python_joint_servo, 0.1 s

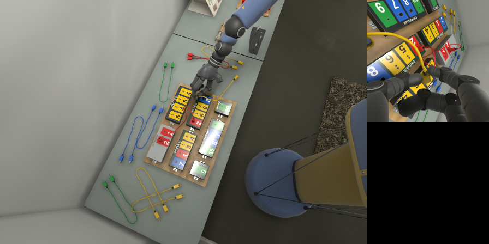R joints 71 73 -105 110 -16 1 86, 712 -346 1002, 46 56 -69, 68 28 68, 0, tips 0 -22 165, 15 8 175, -15 -26 118. Torso joints 939. Base. Camera 703 134 2005, 6 -32 -95, -100 -4 -5
arm.servo_j([1.236, 1.280, -1.839, 1.928, -0.276, 0.010, 1.507])
arm.gripper.move(0.000)
arm.move_thumb(0.000, -0.022, 0.165)
arm.move_index(0.015, 0.008, 0.175)
arm.move_middle(-0.015, -0.026, 0.118)
torso.move(0.939)
base.move(0.000, 0.000, 0.000)

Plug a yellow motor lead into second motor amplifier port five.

arm.servo_j([1.219, 1.281, -1.851, 1.950, -0.210, -0.032, 1.760])
arm.move_thumb(0.000, -0.019, 0.164)
arm.move_index(0.015, 0.003, 0.172)
arm.move_middle(-0.015, -0.025, 0.118)
